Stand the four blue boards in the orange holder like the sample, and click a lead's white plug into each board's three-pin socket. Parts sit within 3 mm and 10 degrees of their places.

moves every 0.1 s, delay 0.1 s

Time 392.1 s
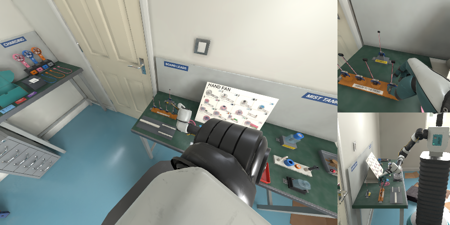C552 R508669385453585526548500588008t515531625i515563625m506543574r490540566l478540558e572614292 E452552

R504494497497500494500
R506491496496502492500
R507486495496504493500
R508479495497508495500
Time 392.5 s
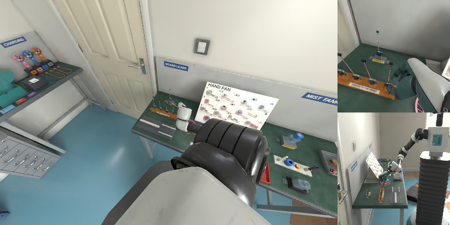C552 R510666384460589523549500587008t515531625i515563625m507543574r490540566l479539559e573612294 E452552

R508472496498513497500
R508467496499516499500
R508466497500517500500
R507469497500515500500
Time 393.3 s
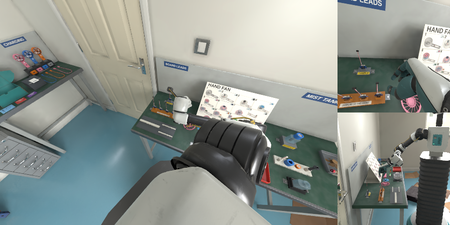C552 R517647382472590532575500566008t515531625i515563625m507543574r490540566l479539559e578602304 E452552

R498499500500500500500
hold
hold
hold
R503496497503500499500t500488500i499512500
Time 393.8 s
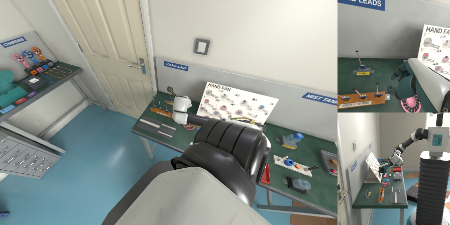C552 R517647382472590532575500566008t515531625i515563625m507543574r490540566l479539559e578603304 E452552

R509492493506500497500t500487500i499513500
R515489488511500495500i500510500
R518487485514500494500i500504500
R517488486512500495500
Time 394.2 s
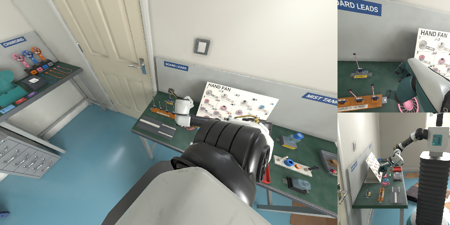C552 R522644379476588542575489566026t515519625i515575626m507544574r490540566l479539559e585596302 E452552

R512490489509500496500
R505495495505500497500
R500498498
R498499500
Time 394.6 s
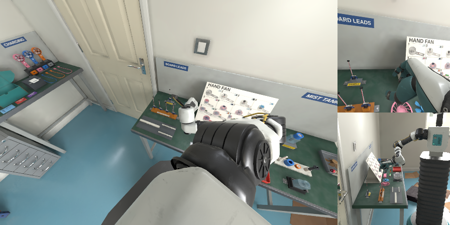C553 R528641375480584551573478565027t515518625i515576626m507544574r490540566l479539559e590592302 E452552

hold
hold
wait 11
R498500500
hold
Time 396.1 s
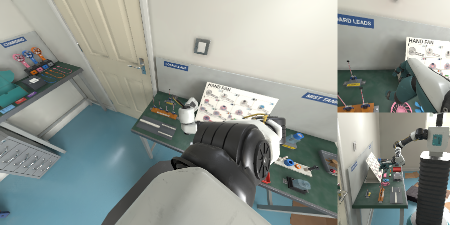C552 R527641376481584551574478564027t515518625i515576626m507544574r490540566l479539559e588591302 E452552

hold
hold
hold
hold
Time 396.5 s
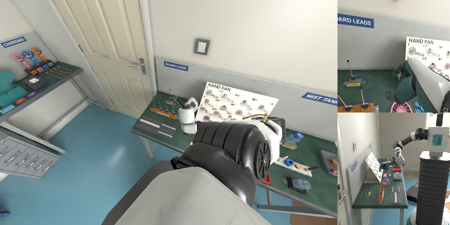C552 R527641376481584551574478564027t515518625i515576626m507544574r490540566l479539559e588592302 E452552

done
